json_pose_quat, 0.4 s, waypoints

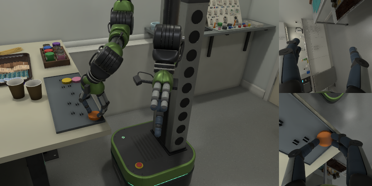R 412 260 787, 0 -1 -100, -72 69 0, 30, tips 0 -24 145, 12 22 146, -12 23 146. L 323 600 952, 48 75 -46, -25 -38 -89, 126, tips 0 75 145, 12 -74 147, -12 -74 147. Base. Camera 573 1020 1306, -36 -79 -50, -91 41 3
{"right": {"position": [0.412, 0.260, 0.787], "rotation": [0.003, 0.394, -0.919, 0.002], "gripper": 0.030, "thumb": [0.000, -0.024, 0.145], "index": [0.012, 0.022, 0.146], "middle": [-0.012, 0.023, 0.146]}, "left": {"position": [0.323, 0.600, 0.952], "rotation": [0.500, -0.818, 0.241, -0.147], "gripper": 0.126, "thumb": [0.000, 0.075, 0.145], "index": [0.012, -0.074, 0.147], "middle": [-0.012, -0.074, 0.147]}, "base": [0.000, 0.000, 0.000]}

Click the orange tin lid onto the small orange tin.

{"right": {"position": [0.412, 0.260, 0.813], "gripper": 0.015, "thumb": [0.000, -0.014, 0.142], "index": [0.012, 0.014, 0.144], "middle": [-0.012, 0.015, 0.144]}, "left": {"position": [0.323, 0.599, 0.952]}}
